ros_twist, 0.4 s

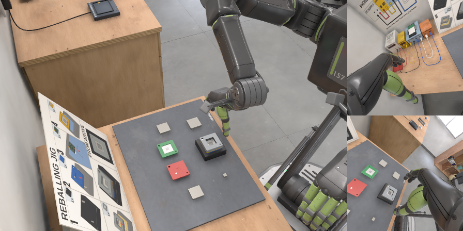R 425 -196 178, 1 0 -100, -29 -96 0, 85, tips 15 -4 124, 24 97 125, 6 97 125, -10 40 66, -22 39 59. L 483 162 286, 0 0 -100, -100 0 0, 96, tips 15 12 123, 21 -106 124, 4 -106 125, -13 -107 122, -28 -104 102. Camera 939 278 960, -41 -54 -74, -78 63 -3

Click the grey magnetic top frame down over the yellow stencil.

finished: true
